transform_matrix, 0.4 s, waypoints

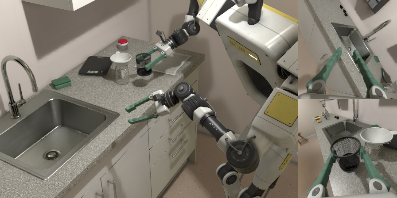R 372 -533 146, 92 11 -36, 12 -99 -1, 78. L 624 -84 178, 82 -40 -42, -16 -85 49, 39. Camera 1098 1244 1171, -32 -77 -55, -91 41 -4
right matrix: 0.362 0.117 0.925 0.372 0.030 -0.993 0.114 -0.533 0.932 -0.014 -0.363 0.146; gripper: 0.078
left matrix: 0.553 -0.165 0.817 0.624 0.333 -0.855 -0.398 -0.084 0.764 0.492 -0.418 0.178; gripper: 0.039

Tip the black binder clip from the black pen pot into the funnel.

right matrix: 0.404 0.120 0.907 0.375 -0.189 -0.959 0.210 -0.525 0.895 -0.256 -0.365 0.222; gripper: 0.072
left matrix: 0.554 -0.165 0.816 0.624 0.332 -0.855 -0.398 -0.084 0.763 0.492 -0.419 0.178
